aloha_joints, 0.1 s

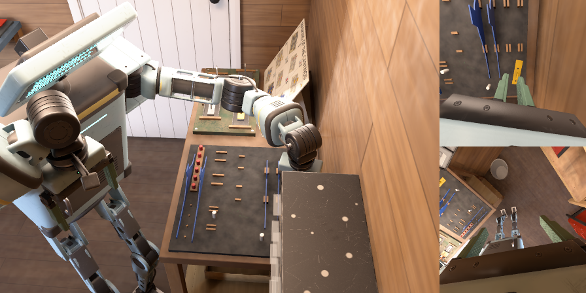R joints 139 33 -83 89 -57 115 -115, 396 -171 490, 0 0 -100, 0 -100 0, 110. L joints 89 38 -65 68 -110 104 133, 577 343 158, -3 8 -100, 96 29 0, 19. Torso joints 494. Base. Camera 924 -397 1124, -46 54 -70, 79 62 -5
[1.547, 0.659, -1.132, 1.188, -1.928, 1.813, 2.313, 0.17, 2.434, 0.575, -1.454, 1.557, -1.001, 2.002, -1.999, 1.00, 0.494, 0.000, 0.000, 0.000]

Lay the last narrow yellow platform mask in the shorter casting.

[1.546, 0.531, -1.157, 0.995, -1.978, 1.739, 2.321, 0.17, 2.435, 0.575, -1.453, 1.558, -1.000, 2.002, -1.998, 1.00, 0.494, 0.000, 0.000, 0.000]
